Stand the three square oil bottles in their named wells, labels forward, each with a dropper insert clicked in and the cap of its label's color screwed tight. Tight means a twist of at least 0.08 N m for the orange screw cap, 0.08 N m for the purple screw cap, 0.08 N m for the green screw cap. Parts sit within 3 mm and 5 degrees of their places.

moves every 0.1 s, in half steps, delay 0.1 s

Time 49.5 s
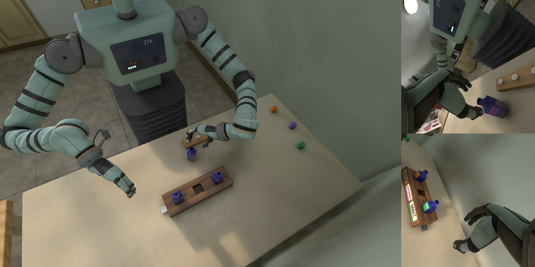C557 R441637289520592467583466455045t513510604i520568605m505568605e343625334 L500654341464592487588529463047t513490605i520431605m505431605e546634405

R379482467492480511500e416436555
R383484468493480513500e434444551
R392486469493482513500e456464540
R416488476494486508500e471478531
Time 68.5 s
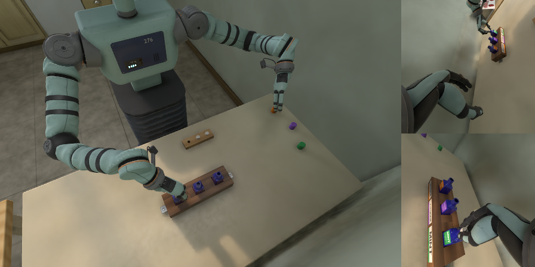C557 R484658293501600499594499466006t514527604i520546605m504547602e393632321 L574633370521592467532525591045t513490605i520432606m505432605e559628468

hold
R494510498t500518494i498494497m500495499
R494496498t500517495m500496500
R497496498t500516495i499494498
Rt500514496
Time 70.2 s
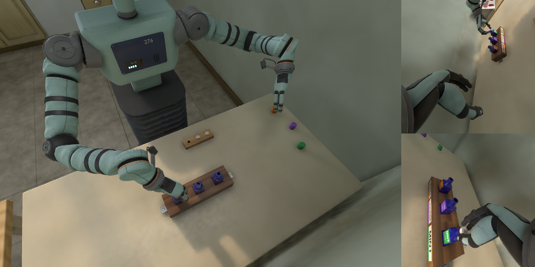C557 R483657293500600499594500465024t513521605i521557605m505558605e393631321 L575633370521592467532525591045t513490605i520432606m505432605e558628469

Rt499500500
hold
hold
R497486500m500501500
R497476500
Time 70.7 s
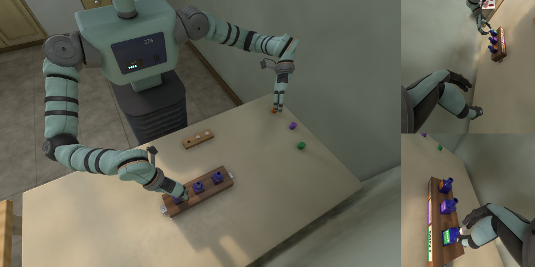C557 R483656293500600499594500466024t512521605i520558605m505558605e393631321 L575633370521592467532525591045t513490605i520432606m505432605e558628469

R496474499
R494478498501500498500
R496486499
hold
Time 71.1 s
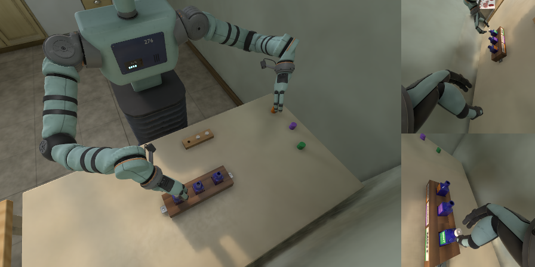C557 R483652293500600500594500465025t512521605i520558605m505559605e393629320 L575633370521592467532525591045t513490605i520432606m505432605e558628469

R497496500
hold
Rt500504500i500497500m500497500
Rt500506500i500495500m500495500
Rm500495500
Rt500505500i500495500m500495500
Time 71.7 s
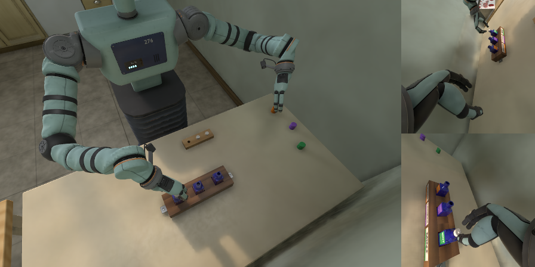C557 R483652292500600500594500465016t513525605i520554605m505555605e393629319 L575633370521592467532525591045t513490605i520432606m505432605e558628469

Rt500505500i500495500m500495500
Rt500505500i500495500m500495500
Rt500505500i500495500m500495500
Rt500505500i500495500m500495500
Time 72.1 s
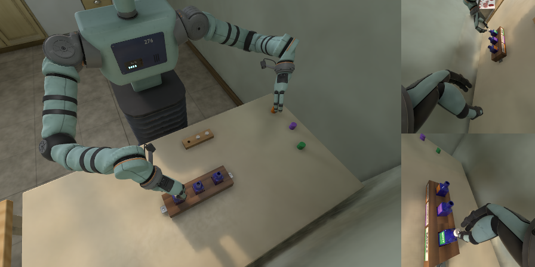C557 R483652292500600500594500465005t513531605i520548605m505549605e393629319 L575633370521592467532525591045t513490605i520432606m505432605e558628469

Rt500505500i500494500m500495500
Rt500505500i500495500m500494500
Rt500504499i499498499m500498499
Rt501510497i498494498m500495498
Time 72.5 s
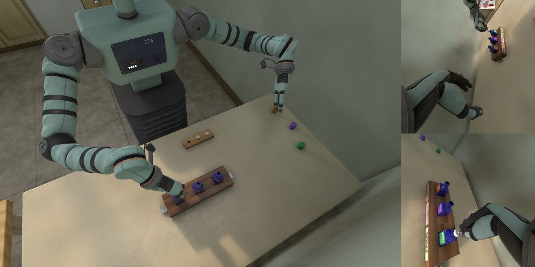C557 R483652293500600500594500465000t513535605i520544606m505544606e393629319 L575633370521592467532525591045t513490605i520432606m505432605e558628469

Rt501512496i498493497m499494497
Rt501508498i500496499m500496499
Rt501503499i501500500m500499500
Rm500499500
Rt501502499
R496504502t501503499
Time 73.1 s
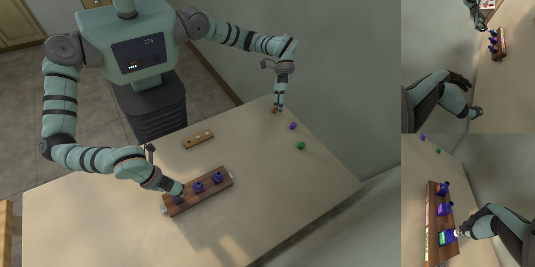C557 R483652293500600500594500465000t512535605i520541605m505543606e393629319 L575633370521592467532525591045t513490605i520432606m505432605e558628469

R496512502502500501500t501504499m500498499
R497510500
hold
Rt501507498i499498499m500497499
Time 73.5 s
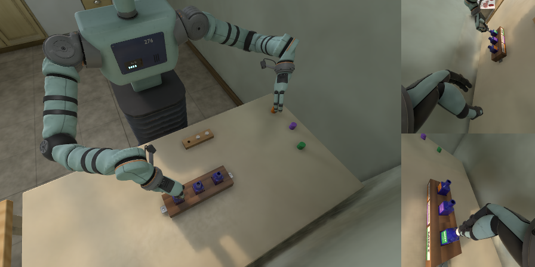C557 R483655293500600501594501466000t513536605i520540605m505542605e393630320 L575633370521592467532525591045t513490605i520432606m505432605e558628469

Rt501509497i499498499m499496498
hold
R497504500
R499510502
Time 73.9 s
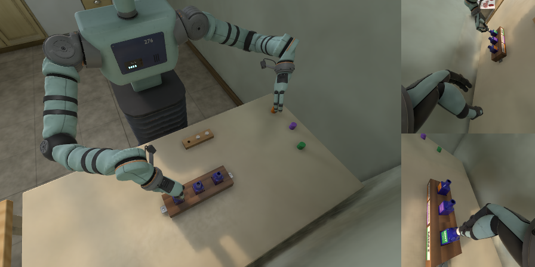C557 R483655293500600501594500465000t511536605i519539604m505542605e393630320 L575633370521592467532525591045t513490605i520432606m505432605e558628469

R496516502
R497520500
R498520499
hold
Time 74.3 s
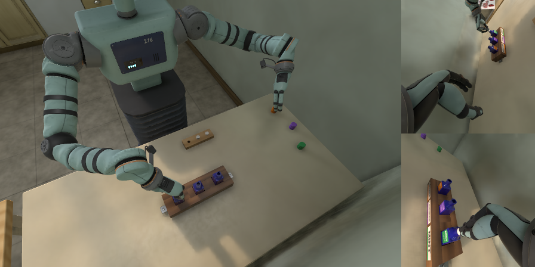C557 R483655293500600500594500465000t511535605i519537603m505541604e393630320 L574633370521592467532525591045t513490605i520432606m505432605e558628468

hold
R501494513496500495500t502508498i501502501m501499500
R503474534491498486500t502500499i502509502m501506501
R511476570481498469500t501489500i502517502m501513501
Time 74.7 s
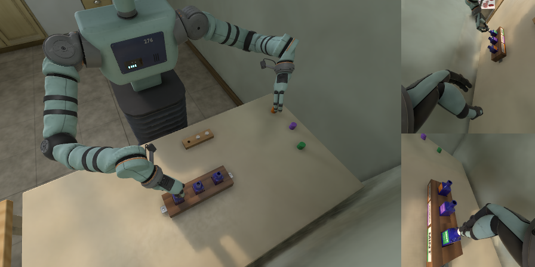C557 R484654296505600497594494466000t511536605i520539605m505543605e391632321 L575633369521592467532525591045t513490605i520432606m505432605e559628468

R515490607470496456500t501484500i500519501m500515501e462586556
R519498627473494459500i501514499m500512500e480596569
R523504630484496471500i500508499
R528512626492496487500
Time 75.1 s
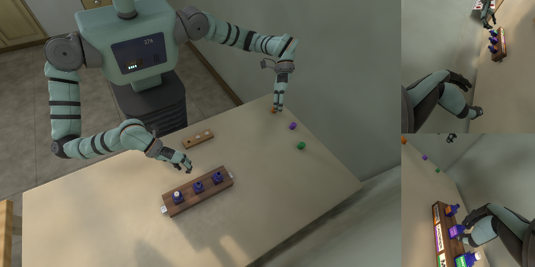C557 R489653320532593480589463472022t512522605i521557605m506557605e387650334 L574633370521592467532525591045t513490605i520432606m505432605e559628469

R531516621499496502500
R532520619510496517500
R531522618519496531500
R529524610525494540500e598494521
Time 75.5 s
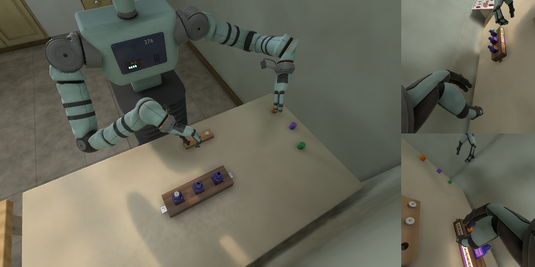C557 R497659350518598489594480473025t513521605i520558605m506558605e402657344 L575633370521592467532525591045t513490605i520432606m505432605e559628468

R525528592527494541500e588468494
R516532556518498530500e551464477
R505532523509500514500e516474477
R498520506e498486486
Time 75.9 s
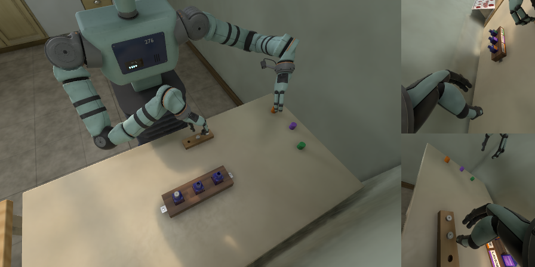C557 R499666361500600499596500473025t513521605i520558605m506558605e413651341 L575633370521592467532525591045t513490605i520432606m505432605e559628468

hold
hold
hold
hold
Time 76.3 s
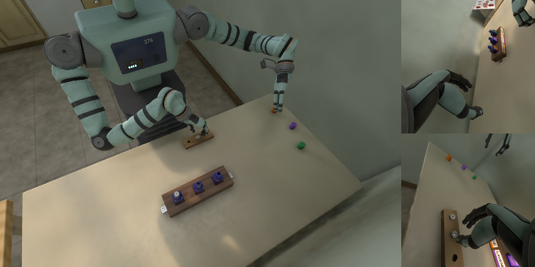C557 R499667361500600500596500473025t513521605i520558605m506558605e413651341 L575633370521592467532525591045t513490605i520432606m505432605e558628469

hold
hold
hold
R497518500e495498494
R497538500e486502495
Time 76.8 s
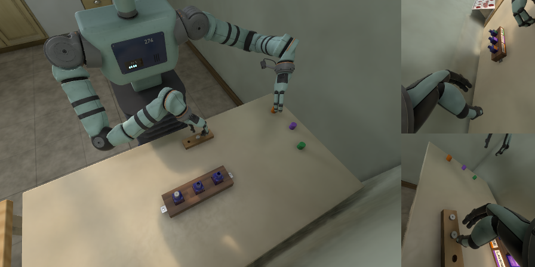C557 R499667361500600500596500473025t513521605i520558605m506558605e412650340 L575633370521592467532525591045t513490605i520432606m505432605e559628469

R497540500
R496534502
R497520500
R497504500498500499500
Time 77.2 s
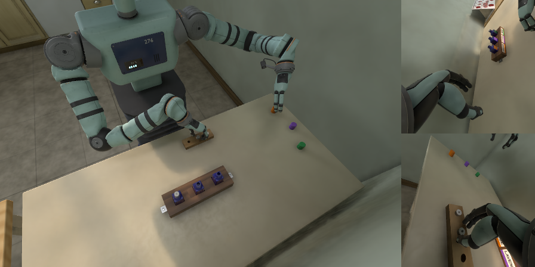C557 R499676361500600500596500473025t513520605i520558605m506558605e410652341 L575633370521592467532525591045t513490605i520432606m505432605e559628469

hold
hold
R497498500500504500500t500504500i500498500m500498500
R497496500500508500500t500506500i500495500m500496500
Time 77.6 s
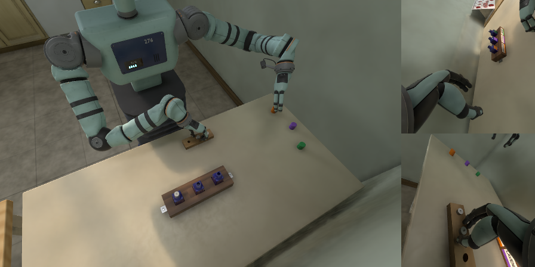C557 R499676361500600500596500472024t513521605i520557605m506558605e410652341 L575633370521592467532525591045t513490605i520432606m505432605e559628468

R499496502500506500500t500506500m500496500
R499496502t500506500i500495500m500496500
Rt500505500i500495500m500495500
Rt500505500i500495500
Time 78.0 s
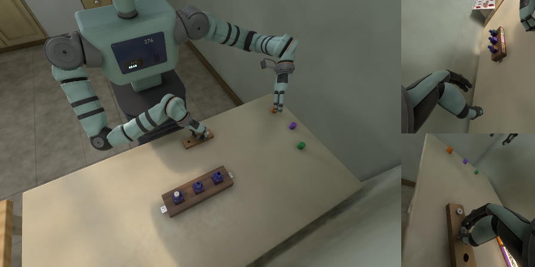C557 R499676361499600500595501470014t513527605i520552605m506554605e410653342 L575633370521592467532525591045t513490605i520432606m505432605e559628468

Rt500499500i500495500m500495500
Ri499500499m500497500
Rt501507498i499498499m500499499
Rt501514496i499497499m500498499
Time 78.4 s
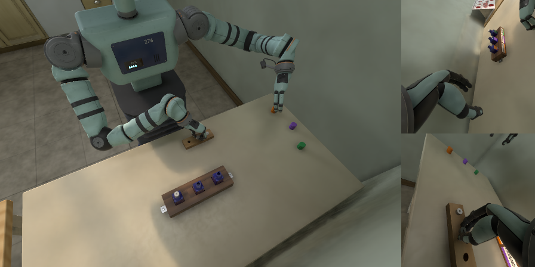C557 R499676361500600500595500470011t512526605i520550605m506550605e410653342 L575633370521592467532525591045t513490605i520432606m505432605e559628469

Rt501515496i499495499
Rt501512496i499494498m499496498
Rt501510497
R497494500
